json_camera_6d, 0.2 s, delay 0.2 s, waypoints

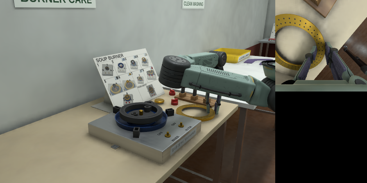R 359 85 1185, 2 95 30, 99 2 -13, 25. Base. Camera 479, -1 -95 -31
{"arm": {"position": [0.359, 0.085, 1.185], "rotation": [0.126, -0.303, 0.945, 0.992, 0.024, -0.125], "gripper": 0.025}, "base": [0.000, 0.000, 0.000]}

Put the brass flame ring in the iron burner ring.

{"arm": {"position": [0.328, 0.025, 1.144], "rotation": [0.134, -0.306, 0.942, 0.991, 0.034, -0.130], "gripper": 0.000}, "base": [0.000, 0.000, 0.001]}
